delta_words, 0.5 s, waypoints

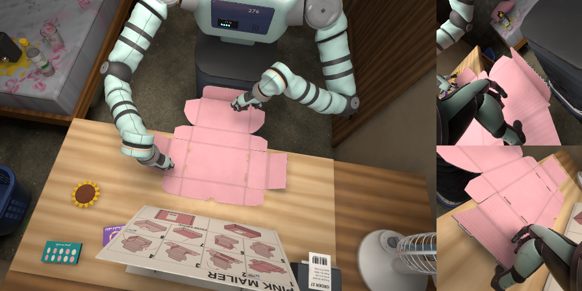R -170 818 273, -46 89 7, 88 46 -14, 35, tips 16 7 92, 13 73 93, 5 37 62. L 142 794 477, 21 98 0, 98 -21 3, 34, tips 13 -8 92, 13 -71 93, 5 -37 62. Base. Camera 1600, 4 92 39, 100 -5 0

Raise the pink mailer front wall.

R left 6 up 5 away 1 tipnear 3 tipright 20 close 1t499500500i500499500m500500500 L right 0 open 1t500500500i500499500m500500500 B500500500
